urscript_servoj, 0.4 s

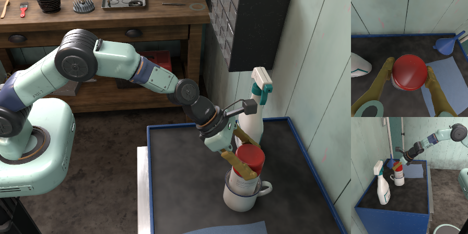R joints 4 46 78 -45 17 -124, 569 -84 162, 66 -26 -71, -37 -93 0, 65. Torso joints 877. Camera 365 -501 722, 6 71 -70, 100 -9 0
servoj([0.0711, 0.7968, 1.3652, -0.7897, 0.3022, -2.1571])
rq_move(90)
set_torso([0.877])

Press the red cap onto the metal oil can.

servoj([0.0703, 0.7981, 1.3694, -0.8023, 0.2990, -2.1435])
rq_move(1)
